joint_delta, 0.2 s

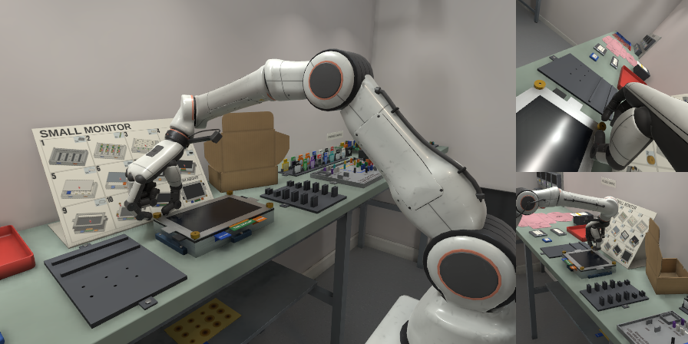R joints -4 35 70 14 90 -123, 685 187 42, 2 4 -100, 0 100 4, 11, tips 25 43 155, 25 91 157, 9 61 105, -14 57 94, -30 55 84. Torso joints 355. Base. Camera 11 531 339, 66 -71 -25, -73 -68 -2

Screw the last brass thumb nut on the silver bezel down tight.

R493596347386707326495t500505500i501495500m500500500r500500500l500500500 B500500500
